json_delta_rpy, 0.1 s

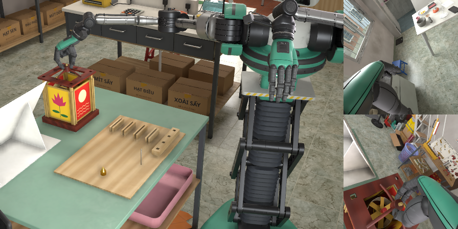R -31 -884 257, 1 -1 -100, 22 -98 1, 18, tips 15 27 124, 24 60 124, 6 60 125, -10 42 56, -22 42 51. L 488 -92 483, 0 0 -100, -100 0 0, 96, tips 15 12 123, 21 -106 124, 4 -106 125, -13 -107 122, -28 -104 102. Base. Camera 1679 -267 1056, -86 -8 -50, -11 99 3

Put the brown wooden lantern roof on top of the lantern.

{"right": {"position": {"x": 0.1, "y": -0.1, "z": -2.6}, "grip": 0.03}}
